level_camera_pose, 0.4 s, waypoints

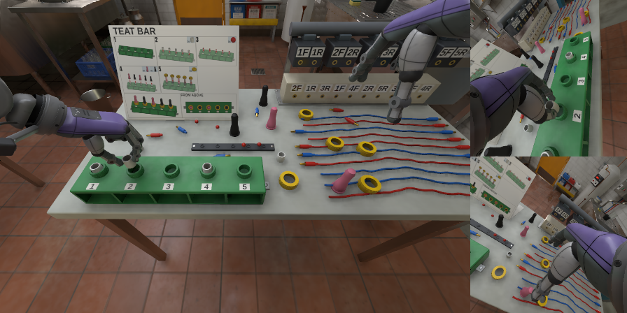R 227 160 271, 0 100 0, 0 0 100, 96, tips 15 -12 123, 23 106 124, 6 106 125, -10 40 66. L -247 321 266, 0 100 0, -80 0 -60, 16, tips 15 -31 124, 24 -61 125, 7 -62 125, -10 -43 56. Base. Head 0 50. Camera 1243, 0 77 64, 100 0 0
R557540318500600500500500600096t500500500i500500500m500500500r500500500 L438580316500600500420500440016t500500500i500500500m500500500r500500500 B500500500 E500500

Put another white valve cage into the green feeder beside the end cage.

Ri499500500 L438586316500600499420500439001t502486496i498508497m500506498
